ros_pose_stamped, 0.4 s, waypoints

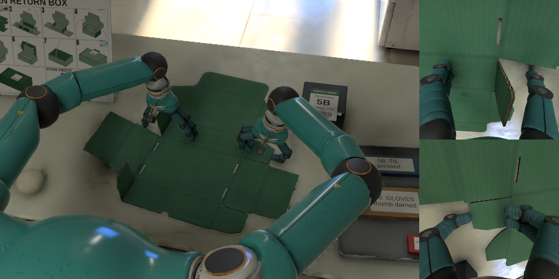R 619 -181 10, 10 23 -97, 11 96 25, 51, tips 0 -37 131, 12 31 131, -12 31 130. L 654 86 15, 5 -4 -100, 13 99 -3, 126, tips 0 76 145, 12 -74 147, -12 -73 147. Base. Camera -245 -333 1061, 63 21 -75, 25 -97 -6
right_pose: {position: {x: 0.6193, y: -0.1814, z: 0.0096}, orientation: {x: 0.063, y: 0.990, z: 0.121, w: 0.044}}
right_gripper: {position: 0.0506}
right_thumb: {thumb_x: 0.0000, thumb_y: -0.0367, thumb_z: 0.1307}
right_index: {index_x: 0.0115, index_y: 0.0308, index_z: 0.1306}
right_middle: {middle_x: -0.0115, middle_y: 0.0312, middle_z: 0.1302}
left_pose: {position: {x: 0.6540, y: 0.0860, z: 0.0151}, orientation: {x: 0.066, y: 0.997, z: -0.017, w: 0.026}}
left_gripper: {position: 0.1261}
left_thumb: {thumb_x: 0.0000, thumb_y: 0.0761, thumb_z: 0.1453}
left_index: {index_x: 0.0115, index_y: -0.0736, index_z: 0.1471}
left_middle: {middle_x: -0.0115, middle_y: -0.0733, middle_z: 0.1472}
base: {forward: 0.0000, left: 0.0000, turn_left: 0.000}

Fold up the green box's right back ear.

right_pose: {position: {x: 0.6198, y: -0.1732, z: 0.0083}, orientation: {x: 0.059, y: 0.985, z: 0.156, w: 0.042}}
right_gripper: {position: 0.0311}
right_thumb: {thumb_x: 0.0000, thumb_y: -0.0236, thumb_z: 0.1298}
right_index: {index_x: 0.0115, index_y: 0.0303, index_z: 0.1301}
right_middle: {middle_x: -0.0115, middle_y: 0.0307, middle_z: 0.1305}
left_pose: {position: {x: 0.6530, y: 0.0865, z: -0.0014}, orientation: {x: 0.067, y: 0.997, z: -0.019, w: 0.022}}
left_gripper: {position: 0.1166}
left_thumb: {thumb_x: 0.0000, thumb_y: 0.0682, thumb_z: 0.1482}
left_index: {index_x: 0.0115, index_y: -0.0715, index_z: 0.1481}
left_middle: {middle_x: -0.0115, middle_y: -0.0736, middle_z: 0.1467}
base: {forward: 0.0000, left: 0.0001, turn_left: 0.000}
